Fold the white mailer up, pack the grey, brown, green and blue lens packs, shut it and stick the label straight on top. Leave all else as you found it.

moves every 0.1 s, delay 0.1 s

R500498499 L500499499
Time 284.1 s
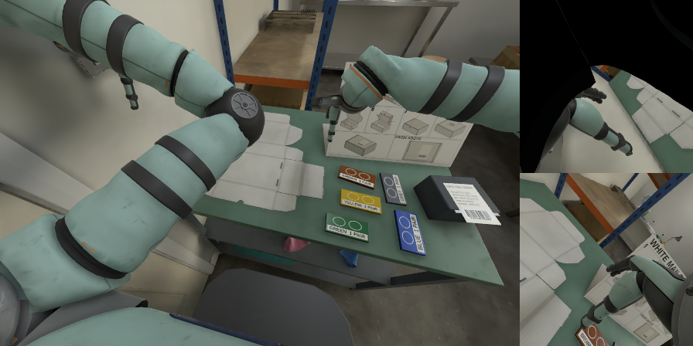C555 R547581350500600500521500598081t513490603i518589604m503590605e603535282 L438550343500600500479500402081t513510603i518411604m503411605e489543306

B497497501
B490488505
B480477510
L504494492 B472468515
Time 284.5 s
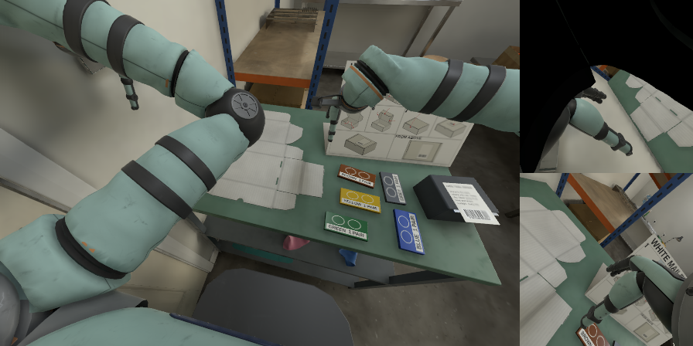C555 R547581349500600499521501598081t513490603i518589604m503590605e604534280 L438551342501600499479499402081t513510603i518411604m503411605e490542305

R505496492 B466462517
B463458518
B464458518
B468463517
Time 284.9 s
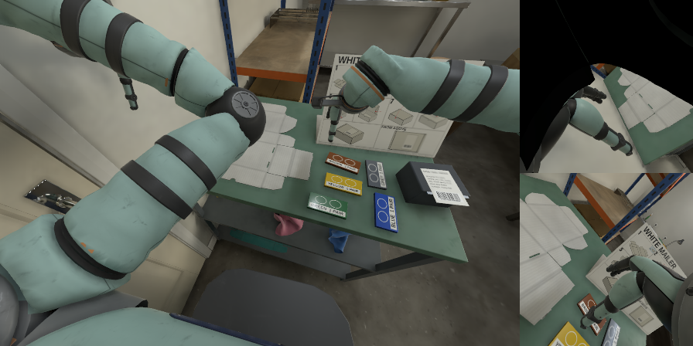C555 R547581350500600500521500598081t513490603i518589604m503590605e601535284 L438549342500600500479500402081t513510603i518411604m503411605e488542310

B474471514
B483480509
B492491504
hold
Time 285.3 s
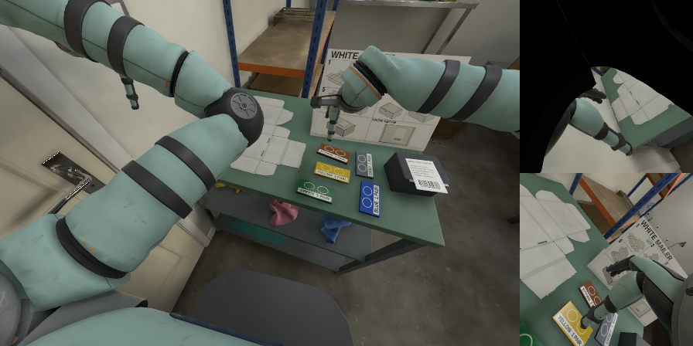C554 R546581351499600500521500598081t513490603i518589604m503590605e601535284 L437549343500600500479500402081t513510603i518411604m503411605e487543309

hold
hold
hold
hold
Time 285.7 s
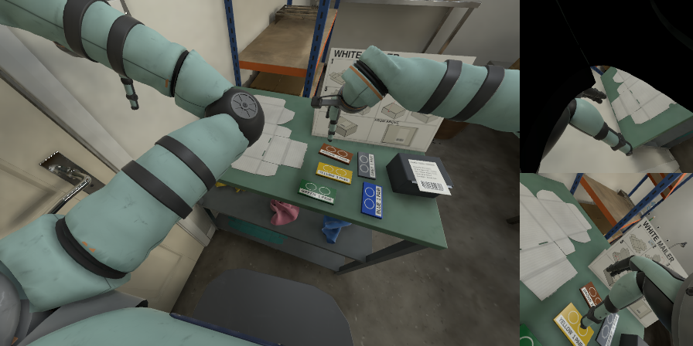C555 R547581350500600500521500598081t513490603i518589604m503590605e603535281 L438550342500600500479500402081t513510603i518411604m503411605e490543306

hold
hold
hold
hold
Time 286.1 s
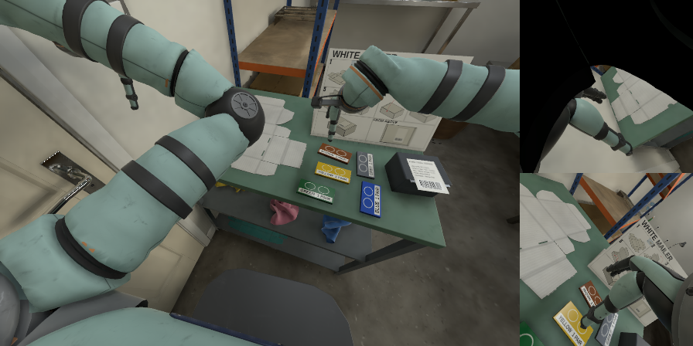C555 R547581350500600500521500598081t513490603i518589604m503590605e603535282 L438550343500600500479500402081t513510603i518411604m503411605e489543307

L501502501506502509500
L504505503513504518500
L506507505515505521500
L506508506515505521500
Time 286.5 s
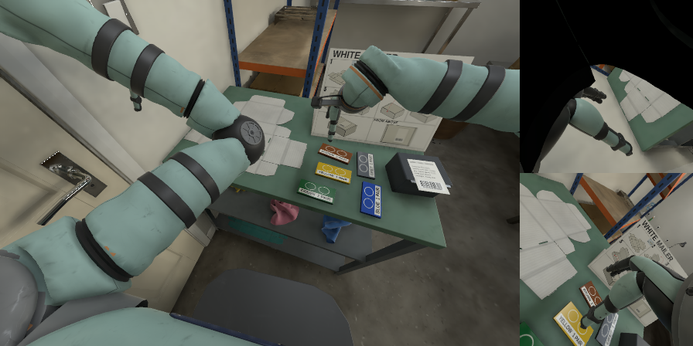C555 R547581350500600500521500598081t513490603i518589604m503590605e603535282 L438551344483598513475508403081t513510603i518411604m503410605e489554306

L504509506515505521500
L503509506515505521500
L503510505514505520500e416571493
L504512505514506520500e406556487
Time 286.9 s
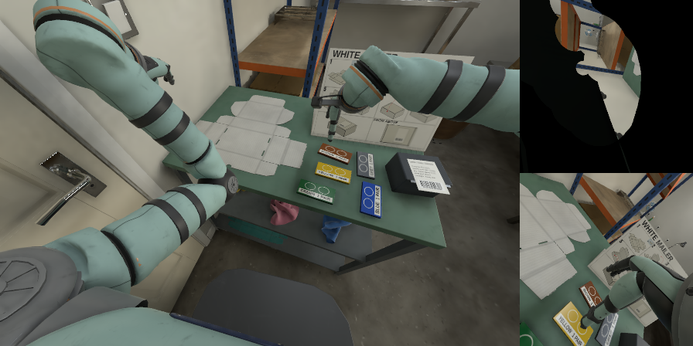C555 R547581350500600500521500598081t513490603i518589604m503590605e602535282 L439554348453581535465519408081t513510603i518411604m503410605e473586304

L504513505514506521500
L504513505514506521500
L505510505514507520500
L506509506515507520500
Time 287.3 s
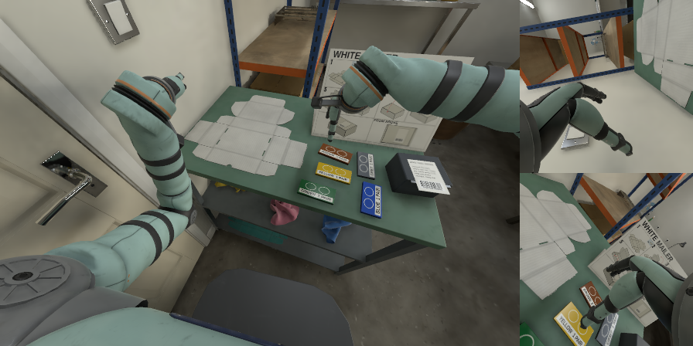C555 R547581350500600500521500598081t513490603i518589604m503590605e603535282 L441559352434553553451523416081t513510603i518411604m503410605e444606295

L505509506516506521500e474525463
L503510506516506521500e469520464
L502511507515506521500e468514465
L502510507515505521500e467509467
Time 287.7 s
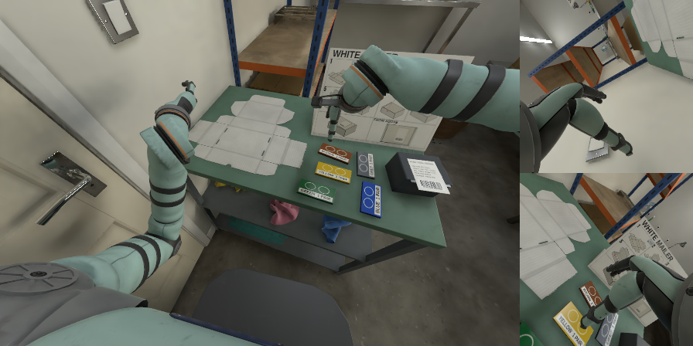C555 R547581350500600500521500598081t513490603i518589604m503590605e603535282 L442563356428517567436523426081t513510603i518411604m503410605e433617280

L502510506516505521500e468505470
L502511507515506522500e472503474
L502511508515506522500e477501478
L501510508515506521500e485501480
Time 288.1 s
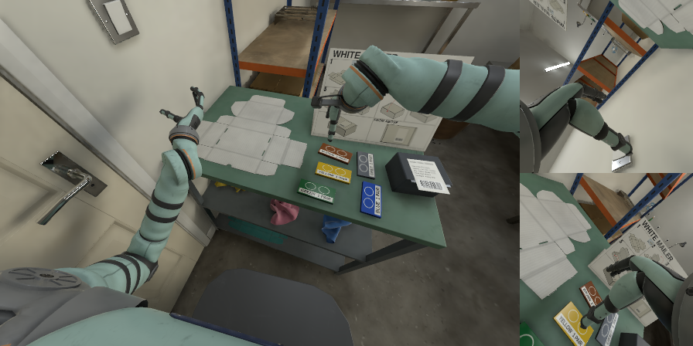C555 R547581350500600500521500598081t513490603i518589604m503590605e603535282 L444566359434478572425516436081t513510603i518411604m503410605e420620267

L501509507515505522500e500505481
L501509506514505520500
L502506503508504513500
hold
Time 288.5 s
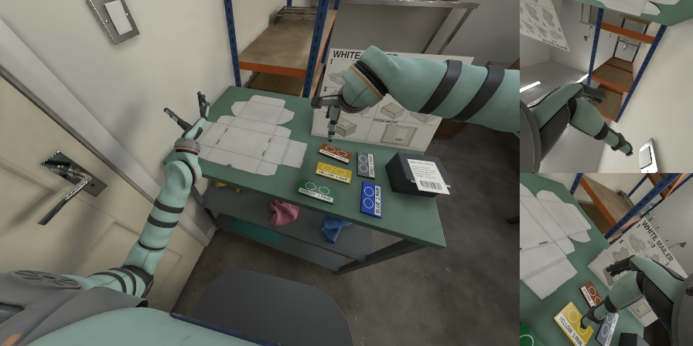C555 R547581350500600500521500598081t513490603i518589604m503590605e603535282 L445570363451446568417504444081t513510603i518411604m503410605e420622258

L500498500501500501500
L500498499
hold
hold
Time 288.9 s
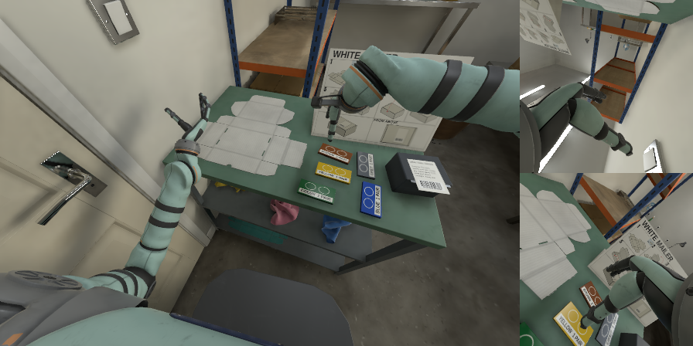C555 R547581350500600500521500598081t513490603i518589604m503590605e603535282 L445570363452444568417503444081t513510603i518411604m503410605e421622257

hold
L500497498
L500496498
hold
hold
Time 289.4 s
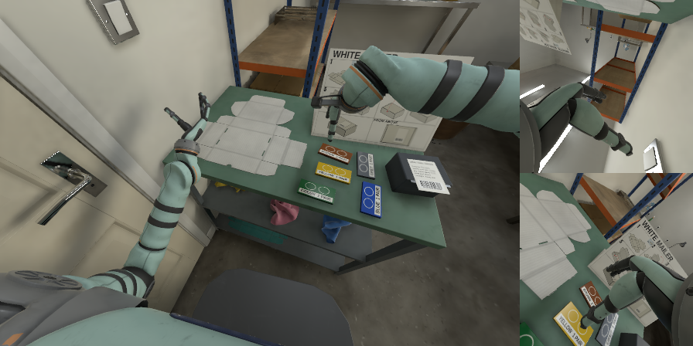C555 R547581350500600500521500598081t513490603i518589604m503590605e603535282 L445570363452444568417503444081t513510603i518411604m503410605e420622257

hold
L502497500501499503500
L505493503503498511500
L510488508507496522500e501497514
L517484514512494535500e506496520
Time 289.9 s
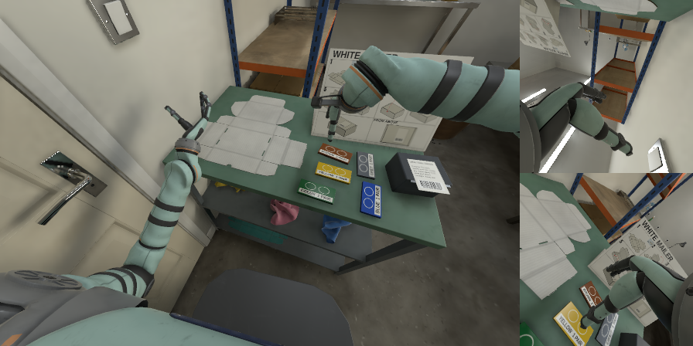C555 R547581350500600500521500598081t513490603i518589604m503590605e603535282 L446568364456439566418498443081t513510603i518411604m503410605e419621259

L525483519516492548500e504493527
L532485523519490559500e503489533
L537493528523488569500e503485538
L538503532526488576500e503480542
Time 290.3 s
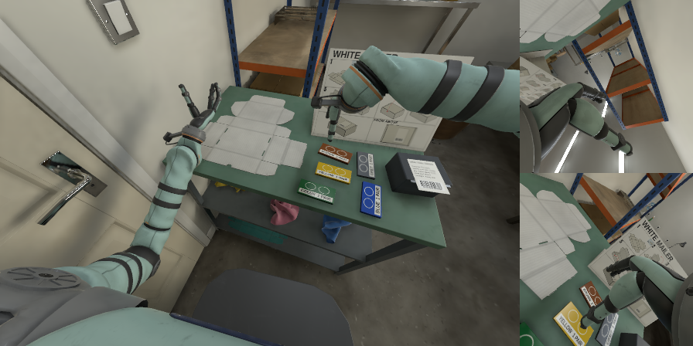C555 R547581350500600500521500598081t513490603i518589604m503590605e603535282 L458561372504411545442461429081t513510603i518411604m503410605e422619270

L534516537527490581500e503475544
L523530541527494585500e504471545
L508540541524498586500e505467543
L489545538520503584500e506464540
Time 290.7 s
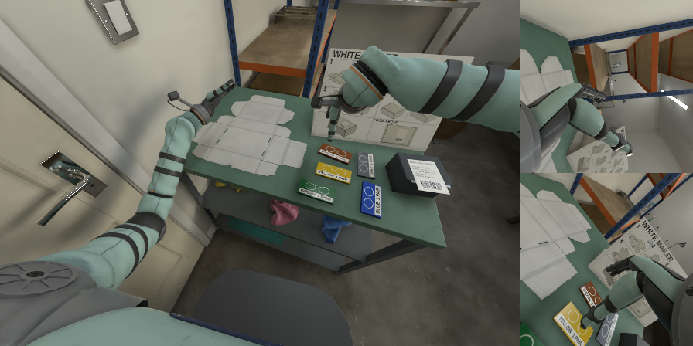C555 R547581350500600500521500598081t513490603i518589604m503590605e603535282 L476570387589461522508466406081t513510603i518411604m503410605e424609289

L470543531514509581500e506462537
L456537521508514575500e506462534
L448527511501517567500e507463529
L447517503496518557500e507465524
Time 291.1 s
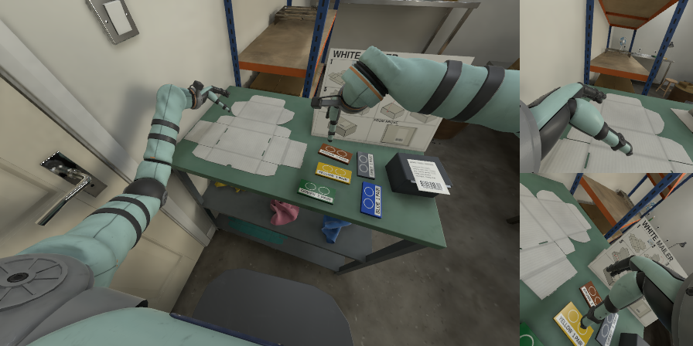C555 R547581350500600500521500598081t513490603i518589604m503590605e603535282 L464593401573568513510508401081t513510603i518411604m503410605e426594304

L450508496493518546500e506469519
L458501492491516536500e506473515
L469497492492512526500e504479511
L482496494495507515500e503487507
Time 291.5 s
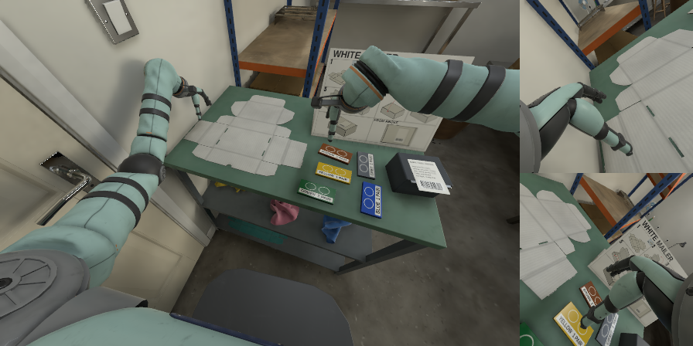C555 R547581350500600500521500598081t513490603i518589604m503590605e603535282 L441600400512599493480496402081t513510603i518411604m503410605e428581312

L493497496498503507500
hold
hold
hold
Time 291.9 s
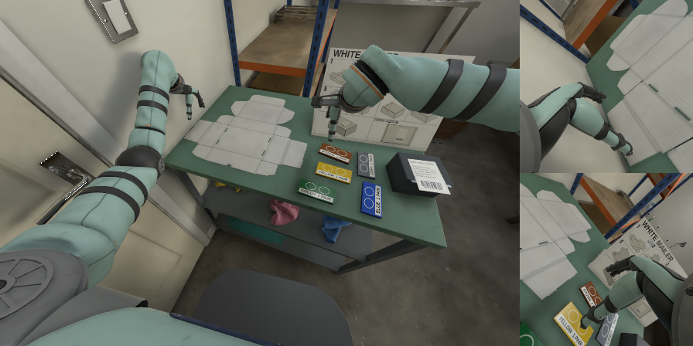C555 R547581349500600500521500598081t513490603i518589604m503590605e603535282 L435600399497599488475488404081t513510603i518411604m503410605e428578313

hold
hold
L501498498
hold
L501498498
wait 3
R499500497499502502500
R496504495497505507500e499502501
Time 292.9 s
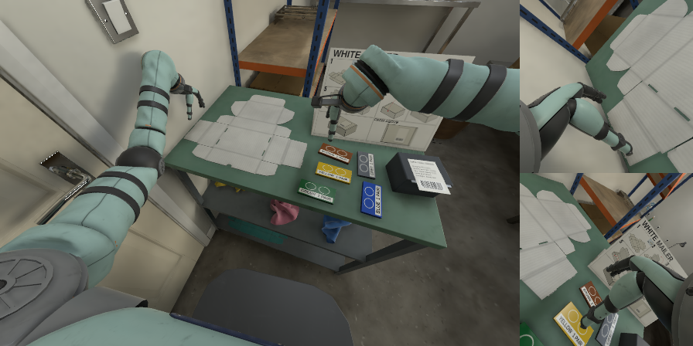C555 R547581349500600500521500598081t513490603i518589604m503590605e603535282 L435600399497599488475488404081t513510603i518411604m503410605e428578313

R493509492494508512500e499502501
R490512489491512517500e502503499
R487513486488517522500e501504500
R484514484485522525500e501505500
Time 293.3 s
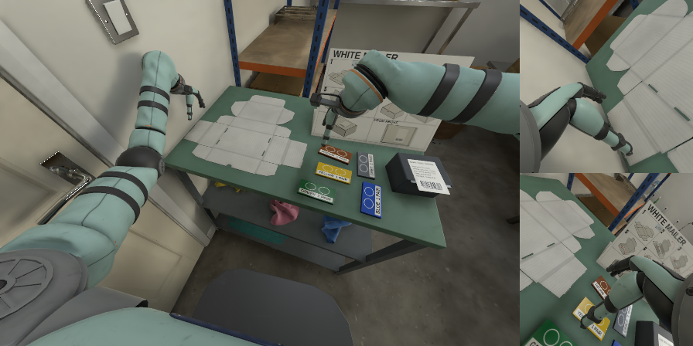C555 R543585346482598492532514594081t513490603i518589604m503590605e603535282 L435600399497599488475488404081t513510603i518411604m503410605e428578313

R481513483481528528500e501505500
R479511482477534531500e501505500
R479508483473540532500e503506499
R479505485468545533500e503507499
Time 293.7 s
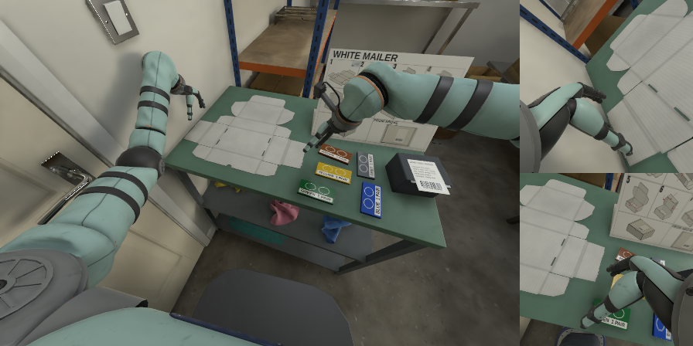C555 R533591339438577484552556565081t513490603i518589604m503590605e604537281 L435600399497599488475488404081t513510603i518411604m503410605e428578313

R480502489462549533500e503508499
R483498494457553532500e502506499
R488496498452555530500e503506498
R492496503447556528500e503508498
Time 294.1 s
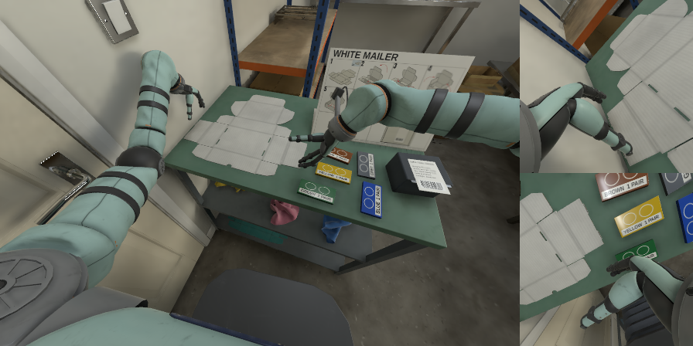C555 R523591336407535515532593483081t513490603i518589604m503590605e606539280 L435600399497599488475488404081t513510603i518411604m503410605e428578313

R496497507443556527500e503510499
R501498510440554526500e504510498
R506500513439552526500e504508497
R509501514439549526500e503508498
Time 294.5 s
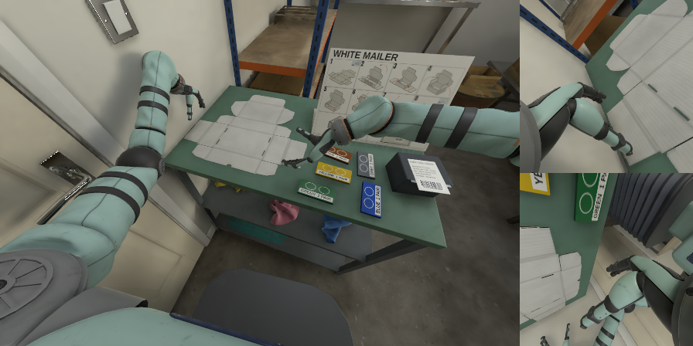C555 R522590340430536562453541422081t513490603i518589604m503590605e608542279 L435600399497599488475488404081t513510603i518411604m503410605e428578313

R511503513440545526500e503509498
R512504514442542526500e503507497
R514505514446539526500e502507498
R515506513452535525500
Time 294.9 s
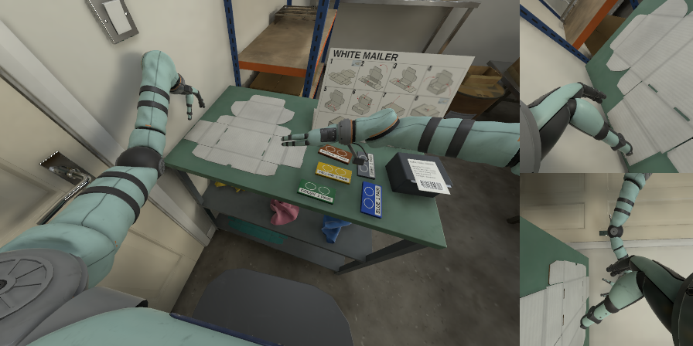C555 R527594347453572551412458478081t513490603i518589604m503590605e609544278 L435600399497599488475488404081t513510603i518411604m503410605e428578313

R515507512457531523500
R514506511463527521500
R513505509470523517500
R511505506477518514500
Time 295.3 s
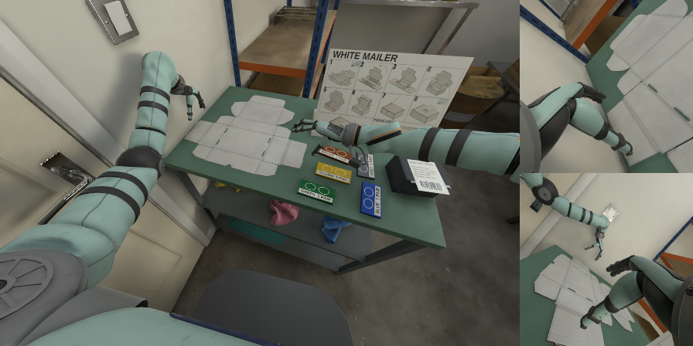C555 R533597352443579522440442554081t513490603i518589604m503590605e611547277 L435600399497599488475488404081t513510603i518411604m503410605e428578313

R508503504484513510500
R505501502491507506500
R502499500496503502500
hold
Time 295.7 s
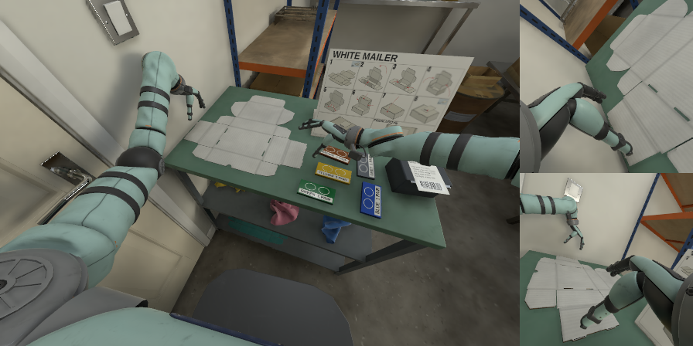C555 R536599354435574513462452579081t513490603i518589604m503590605e611548276 L435600399497599488475488404081t513510603i518411604m503410605e428578313

R500498499501500500500 L500498498
hold
hold
R499498500
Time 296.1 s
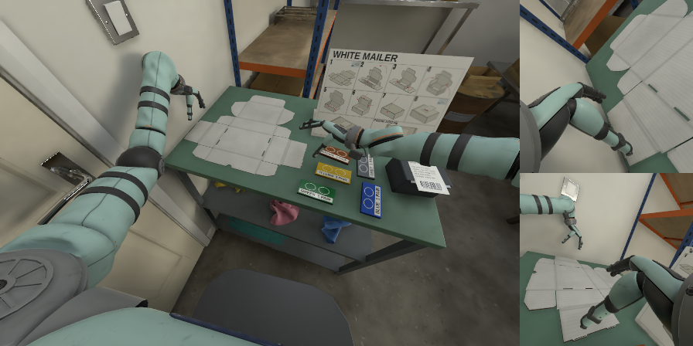C555 R537599355434574514463453580081t513490603i518589604m503590605e611548276 L435600399497599488475488404081t513510603i518411604m503410605e428578313

R497498505501502498500
R495497513502506496500
R493495521503509494500
R492493526503512492500
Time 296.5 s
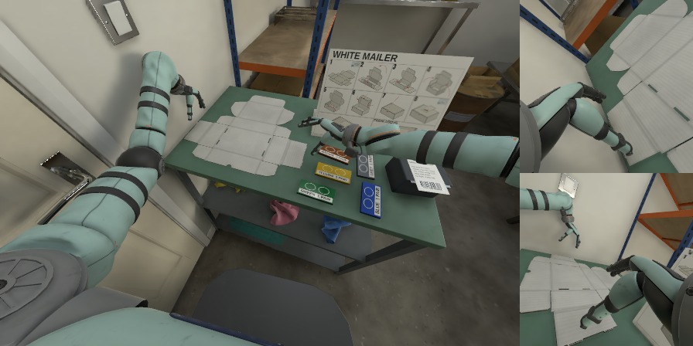C555 R535599358437576517465453581081t513490603i518589604m503590605e610548277 L435600399497599488475488404081t513510603i518411604m503410605e428578313

R492493529502515490500
R493493528500517488500e482515514
R495493524497517487500e480518513
R497496518494517487500e478518513
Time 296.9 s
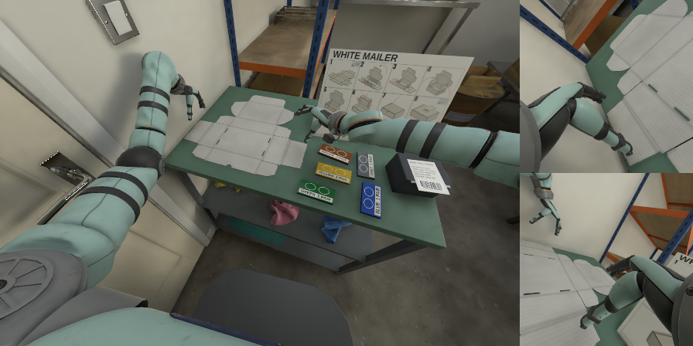C555 R533597371454584530476455586081t513490603i518589604m503590605e603552282 L435600399497599488475488404081t513510603i518411604m503410605e428578313

R498498510490516487500e476518513
R499501502487513487500e475518512
R500503494484510487500e475516510
R500503487483507488500e476515509
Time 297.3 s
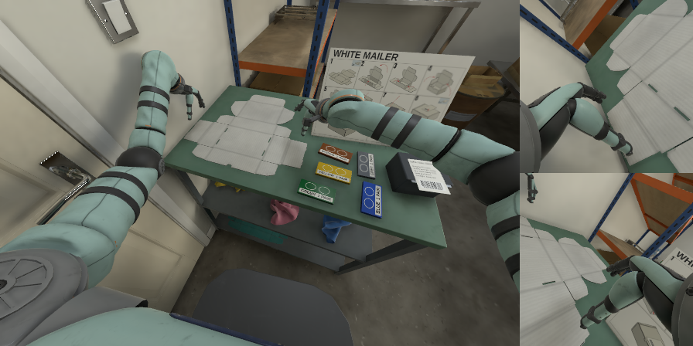C555 R532597376478594524489473596081t513490603i518589604m503590605e594559287 L435600399497599488475488404081t513510603i518411604m503410605e428578313

R500504483483504489500e478515507
R500503482484501490500e479512506
R501503482485499492500e482509504
R500501485488498494500e486507503
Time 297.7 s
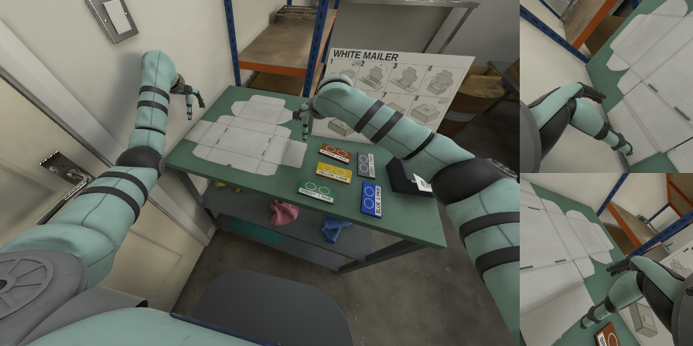C555 R533599370495600500493499600081t513490603i518589604m503590605e586565290 L435600399497599488475488404081t513510603i518411604m503410605e428578313

R500500489493498496500e490505502
R501499494497499498500
hold
hold
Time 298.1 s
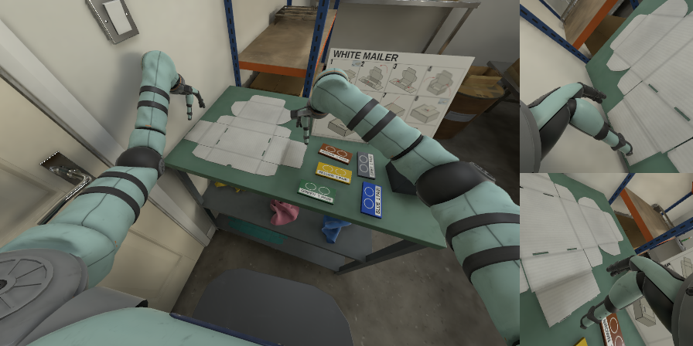C555 R533600365501599488491512599081t513490603i518589604m503590605e582568290 L435600399497599488475488404081t513510603i518411604m503410605e429578313

hold
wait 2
R501498497
R501497497
hold
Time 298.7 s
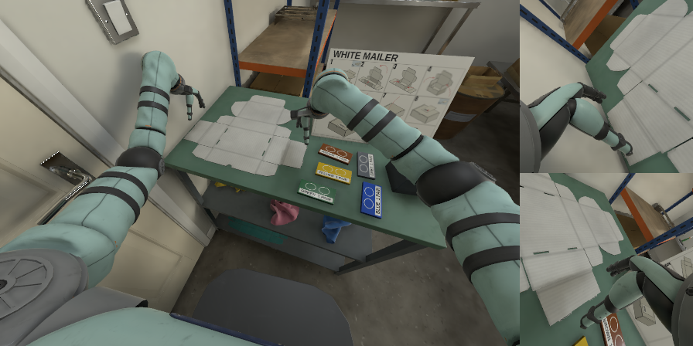C555 R533600365501599488491512599081t513490603i518589604m503590605e582568290 L435600399497599488475488404081t513510603i518411604m503410605e429578313

R501498498
hold
hold
R502511502 L502510502
R504528508499500500500 L504528508
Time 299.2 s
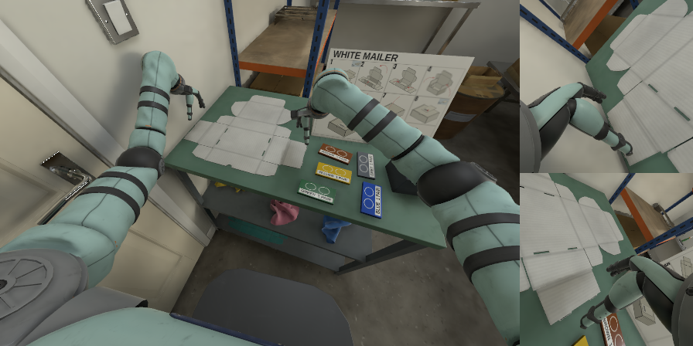C555 R533601365501599488491512599081t513490603i518589604m503590605e583568291 L436601399497599488475488404081t513510603i518411604m503410605e429578313

R507536515 L507536515500500500500
R509535520 L509534520
R507523515 L506522514
R504507505 L502506504
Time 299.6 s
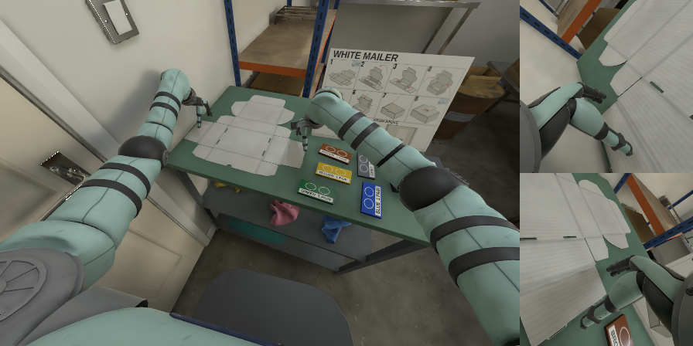C555 R536616372501599486491514599081t513490603i518589604m503590605e577572290 L439616406497599487475487404081t513510603i518411604m503410605e433573316

hold
hold
hold
hold
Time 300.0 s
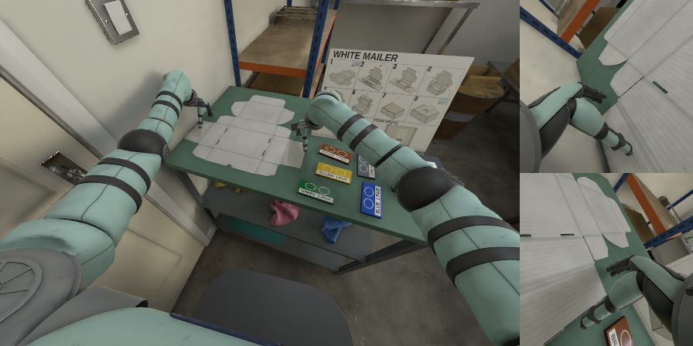C555 R537617373501599487491513599081t513490603i518589604m503590605e576573291 L438617408497599488475488404081t513510603i518411604m503410605e434569318

hold
R500499499 L502498496
hold
hold
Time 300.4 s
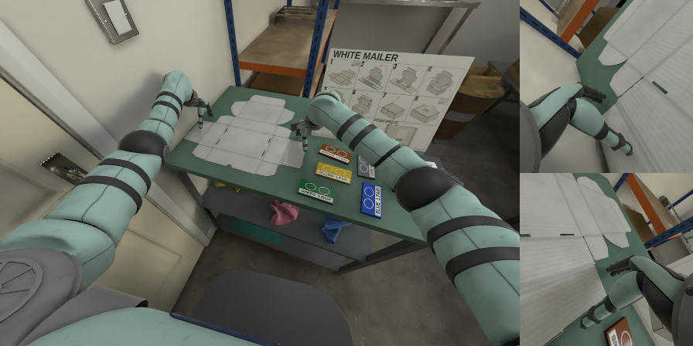C555 R536617373501599487491513599081t513490603i518589604m503590605e575573291 L439617407497599488475488404081t513510603i518411604m503410605e434570317

L500497496
hold
R501502499 L501501497
R501512498 L501511497
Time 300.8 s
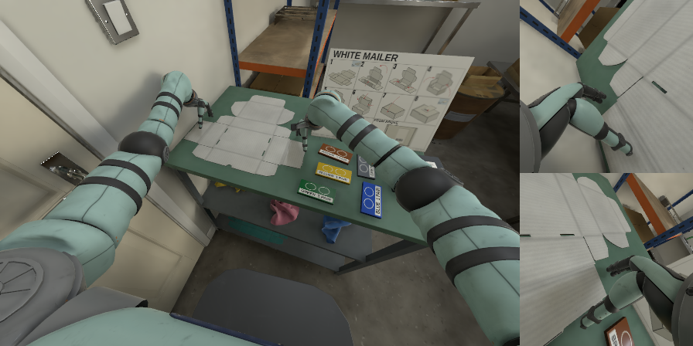C555 R536617373501599487491513599081t513490603i518589604m503590605e575573291 L439617407497599488475488404081t513510603i518411604m503410605e434570317

R501518498 L501517496
R501512498
R501506497 L501500496
R501504499 L501499497
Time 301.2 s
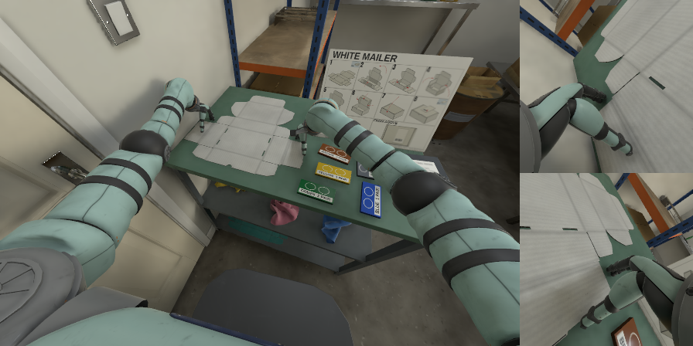C555 R536622374501599489491511599081t513490603i518589604m503591604e575575291 L439622408497599489475489404081t513510603i518411604m503409605e435570318

R501503499 L501500498
R501502499 L501501498
Rm500500501 L501502497
hold
